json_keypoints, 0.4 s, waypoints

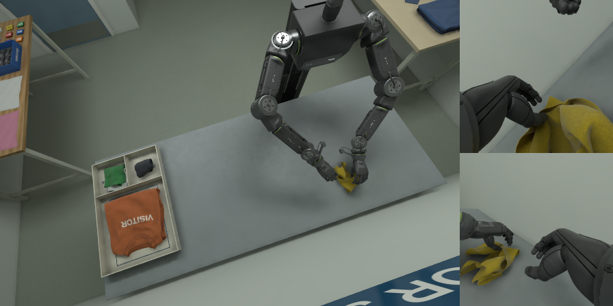R 639 -78 140, 11 47 -88, 91 30 27, 24, tips 13 21 105, 18 58 105, 3 58 105, -11 58 102, -23 60 92. L 692 60 52, 50 -12 -86, -84 20 -51, 22, tips 12 -22 105, 18 -55 106, 4 -57 106, -11 -56 102, -23 -57 91. Base. Camera 805 -571 1187, -36 2 -93, 23 97 -7
{"right": {"points": [626.4, -133.8, 245.0, 619.0, -84.7, 133.5, 659.5, -71.3, 145.6], "thumb": [12.5, 20.8, 104.9], "index": [17.7, 57.8, 105.5], "middle": [3.0, 57.7, 105.2], "ring": [-10.6, 58.2, 102.0], "little": [-23.1, 59.8, 91.9]}, "left": {"points": [632.7, 74.1, 155.3, 674.8, 63.8, 41.5, 709.6, 55.4, 62.8], "thumb": [12.4, -22.1, 104.7], "index": [17.9, -55.4, 105.5], "middle": [3.7, -57.4, 105.6], "ring": [-10.5, -56.5, 102.1], "little": [-22.8, -57.2, 91.3]}, "base": [0.0, 0.0, 0.000]}

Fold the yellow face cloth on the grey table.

{"right": {"points": [626.3, -133.7, 245.0, 618.9, -84.6, 133.6, 659.5, -71.1, 145.7], "thumb": [12.7, 20.8, 104.9], "index": [18.4, 58.6, 105.5], "ring": [-10.6, 57.5, 101.8], "little": [-22.8, 59.3, 92.0]}, "left": {"points": [625.8, 75.8, 150.7, 674.3, 63.9, 40.8, 696.3, 58.6, 54.2], "thumb": [12.5, -29.9, 104.7], "index": [17.9, -45.9, 105.7], "middle": [3.7, -47.8, 105.6], "ring": [-10.6, -48.5, 102.2], "little": [-22.9, -50.4, 91.3]}, "base": [0.1, 0.0, 0.000]}
